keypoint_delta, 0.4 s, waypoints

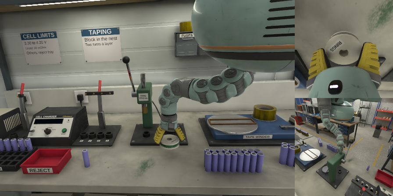R 72 425 754, 0 100 0, -99 0 -16, 75. Camera 1410, -2 29 96, 100 5 0

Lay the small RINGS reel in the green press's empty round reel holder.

R525490648490499504510499497
